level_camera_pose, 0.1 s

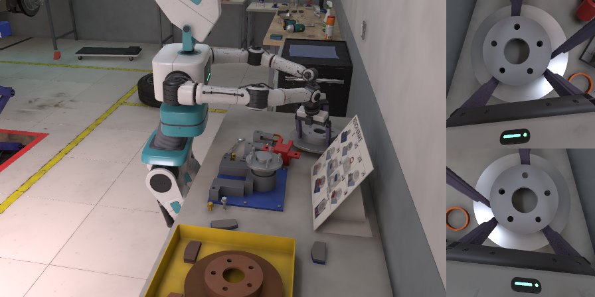R 418 856 1708, 19 95 26, 81 0 -59, 128. L 438 856 1822, 10 95 -31, -96 1 -28, 128. Base. Camera 909, 0 47 88, 100 0 0
R605714677519595526581500441128 L610714705510595469404501472128 B500500500

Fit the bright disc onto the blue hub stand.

R606713684522593530581500441128 L608713699510593464404500472126
